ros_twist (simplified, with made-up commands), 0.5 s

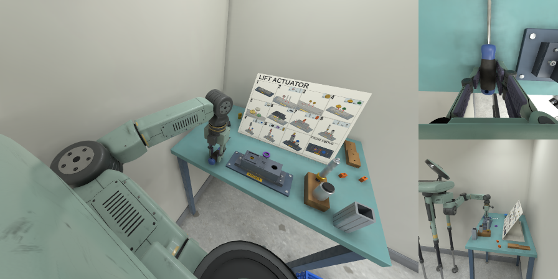R 580 237 25, 0 0 -100, 4 -100 0, 32. Base. Camera 226 45 486, 62 40 -68, 54 -84 0

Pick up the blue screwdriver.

twist: {linear: {x: -0.003, y: -0.002, z: 0.091}, angular: {x: 0.00, y: 0.00, z: 0.00}}
gripper: {position: 0.000}
cmd_vel: {linear: {x: 0.000, y: 0.000}, angular: {z: 0.000}}
